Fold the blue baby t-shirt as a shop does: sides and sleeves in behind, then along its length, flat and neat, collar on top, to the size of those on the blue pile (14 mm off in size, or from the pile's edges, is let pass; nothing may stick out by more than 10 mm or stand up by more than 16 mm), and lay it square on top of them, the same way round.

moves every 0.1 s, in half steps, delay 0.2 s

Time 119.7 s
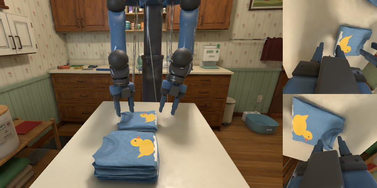C519 R483573397507600502412507454051e468530473 L527571393478597493403478508042e564533471

R498498501500532497500 L478502502
R497500500500530497495 L480504501502500499500
R497500500502530499500 L480504501
R500500500502530499495 L477502500499500498500
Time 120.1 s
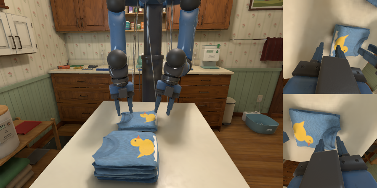C519 R483573397509600501403509477042e468531474 L522571393479597493403479508042e562533470

R500500500502530499500 L478502502
R498498501502528499500 L480502503
R498498501502518499500 L488500502
L497500500502500499500
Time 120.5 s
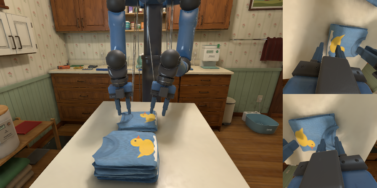C519 R482573396510599500401510500032e467531475 L517572394480598493402481508042e561532469

L500500500
L500500500500500500500
R500500500
R501504502 L500504500
